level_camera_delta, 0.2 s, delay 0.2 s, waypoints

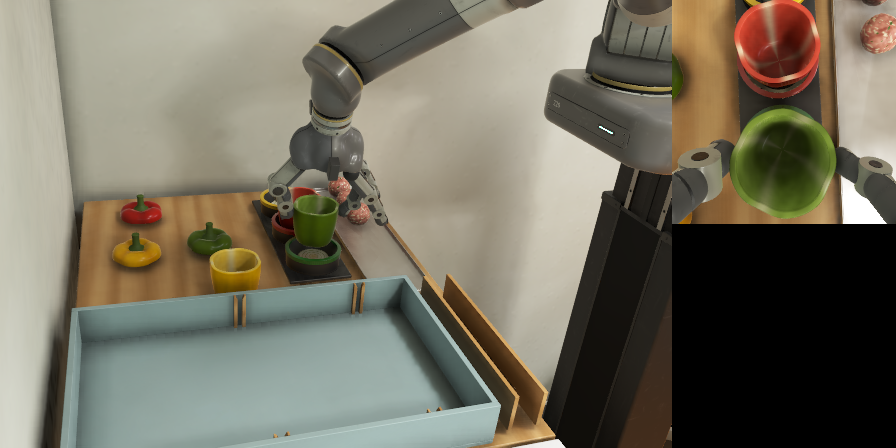R 1 482 1011, -7 94 33, 98 0 21, 72, tips 0 -49 176, 30 105 171, 0 46 178, -30 106 171. Camera 596, 3 45 89, 100 -7 0

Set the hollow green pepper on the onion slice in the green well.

R500526500500499500486t500503500i500500500m500495500r500500500
